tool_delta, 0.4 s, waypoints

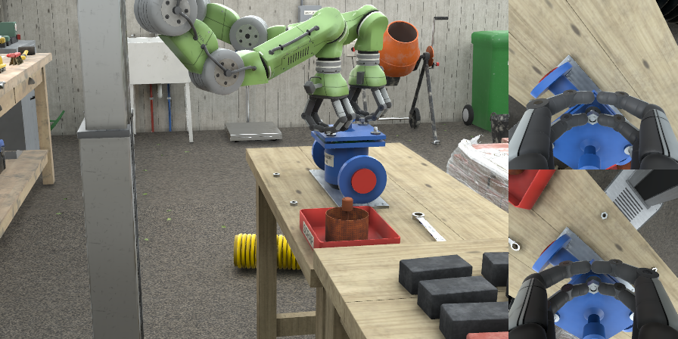R 174 351 1612, 0 100 0, -80 0 60, 0, tips 18 -10 128, 18 5 127, -18 14 131, -18 -14 130. L 292 351 1768, 0 100 0, 83 0 -56, 2, tips 18 12 128, 18 -7 127, -18 -14 130, -18 14 130. Base. Camera 1315, 0 26 96, 100 1 0

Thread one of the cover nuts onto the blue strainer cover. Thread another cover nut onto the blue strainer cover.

R500500500500500500526t500489503i500515504m500509500r500492500 L500500500500500500523t500509503i500486503m500493500r500507500 B500500500
